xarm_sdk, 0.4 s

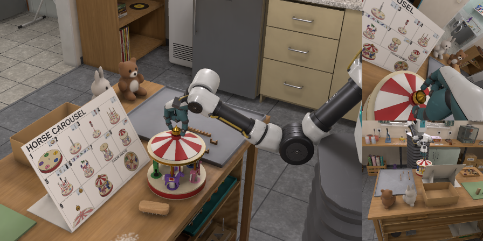R 567 -252 1014, 0 0 -100, 85 -53 0, 23, tips 15 20 124, 15 73 125, 6 44 73, -10 39 64, -22 39 59. Base. Camera 305 999 1860, 16 -83 -54, -98 -19 0
arm.set_servo_cartesian([566.8, -252.0, 1013.8, -179.7, 0.1, 57.8])
arm.set_gripper_position(205)
arm.move_thumb(15.0, 20.3, 124.4)
arm.move_index(14.8, 72.8, 125.2)
arm.move_middle(6.4, 44.0, 72.8)
arm.move_ring(-10.1, 39.3, 64.2)
arm.move_little(-21.7, 39.0, 59.5)
base.move(0.0, 0.0, 0.0)

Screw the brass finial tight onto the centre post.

arm.set_servo_cartesian([566.9, -252.6, 1014.3, -179.8, -0.1, 106.5])
arm.set_gripper_position(207)
arm.move_thumb(15.2, 20.4, 124.4)
arm.move_index(14.7, 71.8, 125.1)
arm.move_middle(6.4, 44.0, 74.1)
arm.move_ring(-10.1, 39.7, 65.7)
arm.move_little(-21.5, 39.0, 59.8)
base.move(0.0, 0.1, 0.0)
